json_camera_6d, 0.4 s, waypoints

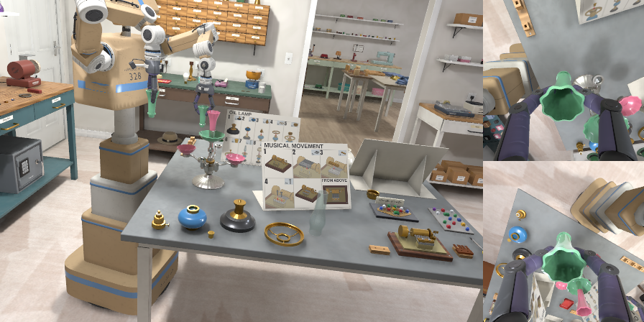R -350 -246 1451, -11 93 36, -39 -37 84, 23, tips 0 -20 146, 0 20 146. L -191 -241 1849, -12 92 38, 95 22 -22, 22, tips 0 19 145, 0 -20 146. Base. Camera 766, 10 -93 -36
{"right": {"position": [-0.350, -0.246, 1.451], "rotation": [-0.914, 0.048, -0.403, -0.391, -0.371, 0.842], "gripper": 0.023, "thumb": [0.000, -0.020, 0.146], "index": [0.000, 0.020, 0.146]}, "left": {"position": [-0.191, -0.241, 1.849], "rotation": [0.285, -0.338, 0.897, 0.951, 0.216, -0.221], "gripper": 0.022, "thumb": [0.000, 0.019, 0.145], "index": [0.000, -0.020, 0.146]}, "base": [0.000, 0.000, 0.000]}

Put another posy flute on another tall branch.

{"right": {"position": [-0.349, -0.245, 1.451], "rotation": [-0.914, 0.048, -0.403, -0.391, -0.373, 0.842], "gripper": 0.008, "thumb": [0.000, -0.004, 0.140], "index": [0.000, -0.001, 0.138]}, "left": {"position": [-0.114, -0.195, 1.822], "rotation": [0.286, -0.339, 0.896, 0.951, 0.216, -0.221], "gripper": 0.007, "thumb": [0.000, 0.004, 0.139], "index": [0.000, 0.004, 0.135]}, "base": [0.000, 0.000, 0.000]}
